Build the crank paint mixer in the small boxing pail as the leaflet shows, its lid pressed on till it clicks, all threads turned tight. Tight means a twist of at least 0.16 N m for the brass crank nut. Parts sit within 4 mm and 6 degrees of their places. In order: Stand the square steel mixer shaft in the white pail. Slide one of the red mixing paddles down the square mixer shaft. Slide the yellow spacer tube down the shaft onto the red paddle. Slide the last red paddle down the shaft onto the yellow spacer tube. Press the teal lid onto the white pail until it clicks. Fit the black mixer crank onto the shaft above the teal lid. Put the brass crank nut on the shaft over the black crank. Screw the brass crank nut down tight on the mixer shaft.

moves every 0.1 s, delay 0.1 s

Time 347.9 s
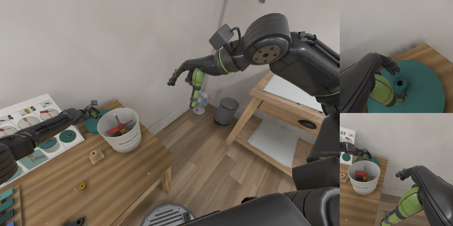C546 R508555327462592490448488584096t515488623i524605624m506606625r490540566l478539559e609545302 L384641380521592534565513425050t515485624i524421625m506421626r490460566l479461560e393572275

L500507498t500495500i500502500m500503500r500500499
Lt500501500i500499500m501500500r500500501
Li499500500
Lt500495500i500506500m500506500
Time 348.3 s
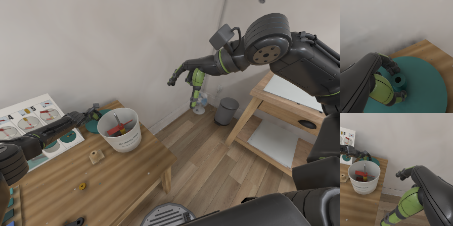C546 R508555327462592490448487584096t515488623i524605624m506606625r490540566l478539559e609545302 L384645381521592534565513425046t515483624i524422625m507423625r490460566l479461559e394574275

Lt500488500i500512500m500512500
Li500512500m500512500
Lt500495499i500502499m500502499r500500499
Lt502482495i499507498m499506497r500500498l500500498
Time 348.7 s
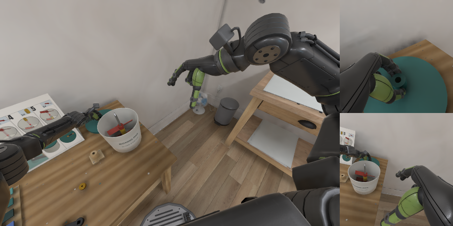C546 R508555327462592490448487584096t515488623i524605624m506606625r490540566l478539559e609545302 L384644381521592534565513425031t515477625i524431626m507431626r490460566l479461560e394574275

Lt503468488i498514495m499512494r500500497
L501496499t504464485i498518494m499517493r500500497l500500497
L501484499t504463484i497522493m499519492r500500497
L500471498r500500497l501500498
